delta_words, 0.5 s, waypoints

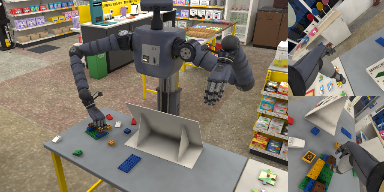R -284 842 1245, -2 100 -3, 75 0 -66, 28, tips 15 17 124, 15 77 125, 7 44 74, -10 40 65, -21 40 59. L 275 464 907, 0 100 0, 56 0 83, 96, tips 15 12 123, 21 -106 124, 4 -106 125, -13 -107 122, -28 -104 102. Base. Camera 907, -1 45 89, 100 2 0

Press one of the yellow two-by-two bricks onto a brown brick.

R right 9 up 22 away 20 tipnear 4 tipleft 4 open 2t500498500i500501500m499500501r500500501l500499500 L right 0 B500500500
